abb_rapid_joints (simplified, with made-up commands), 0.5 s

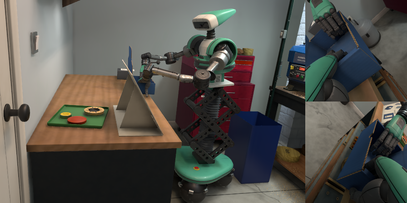R joints 55 49 -53 103 86 -66 -50, 483 -114 863, 14 0 -99, 4 100 1, 5, tips 16 41 122, 21 61 125, 4 61 125, -12 62 121, -28 88 110. L joints 57 39 -50 84 93 -75 -64, 519 118 846, 4 -6 -100, 6 100 -6, 96, tips 15 34 109, 21 -127 110, 4 -127 111, -12 -128 108, -30 -123 86. Torso joints 238. Base. Camera 854 1798 1303, -22 -93 -28, -98 20 8
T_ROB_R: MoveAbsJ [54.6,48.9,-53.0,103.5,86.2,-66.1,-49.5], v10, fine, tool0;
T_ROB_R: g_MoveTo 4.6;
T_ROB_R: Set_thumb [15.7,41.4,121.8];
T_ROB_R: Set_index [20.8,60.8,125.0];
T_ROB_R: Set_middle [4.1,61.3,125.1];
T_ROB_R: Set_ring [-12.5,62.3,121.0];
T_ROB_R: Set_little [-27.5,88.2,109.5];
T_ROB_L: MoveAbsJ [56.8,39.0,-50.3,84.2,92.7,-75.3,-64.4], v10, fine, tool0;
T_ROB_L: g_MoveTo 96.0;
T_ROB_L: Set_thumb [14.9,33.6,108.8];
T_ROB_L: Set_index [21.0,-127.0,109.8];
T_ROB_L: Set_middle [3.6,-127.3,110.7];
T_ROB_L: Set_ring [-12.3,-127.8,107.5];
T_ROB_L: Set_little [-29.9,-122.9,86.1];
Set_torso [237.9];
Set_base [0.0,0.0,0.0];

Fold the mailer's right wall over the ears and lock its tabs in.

T_ROB_R: MoveAbsJ [54.1,48.3,-53.5,102.2,85.7,-65.5,-50.4], v20, fine, tool0;
T_ROB_R: g_MoveTo 0.6;
T_ROB_R: Set_thumb [15.4,46.6,120.1];
T_ROB_R: Set_index [20.8,56.8,124.0];
T_ROB_R: Set_middle [4.1,59.3,124.1];
T_ROB_R: Set_ring [-12.5,61.4,121.1];
T_ROB_R: Set_little [-27.5,90.2,108.5];
T_ROB_L: MoveAbsJ [56.3,38.7,-51.0,83.3,91.7,-74.8,-65.1], v20, fine, tool0;
T_ROB_L: Set_thumb [14.6,33.9,108.2];
T_ROB_L: Set_index [20.9,-127.0,109.7];
T_ROB_L: Set_middle [3.7,-128.1,110.4];
T_ROB_L: Set_ring [-12.2,-127.9,107.4];
T_ROB_L: Set_little [-29.7,-123.1,86.2];
Set_base [-0.1,0.0,0.0];
